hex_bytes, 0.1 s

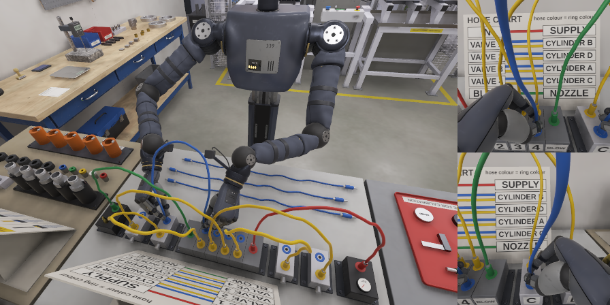R -223 588 345, 45 77 -44, -55 -15 -82, 0, tips 17 39 124, 17 55 126, 7 45 63, -10 43 56, -22 42 51. L -94 588 311, -59 79 -16, -7 15 99, 0, tips 17 -39 124, 16 -53 126, 6 -45 63, -10 -43 56, -22 -41 51. Base. Camera 674, -3 70 72, 100 4 0

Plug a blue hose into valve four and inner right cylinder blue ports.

7F38047F7800800800FFF8008008008008008008008008008008008008008008007F27F87FC800800800FFF800800800800800800800800800800800800800800800800800800
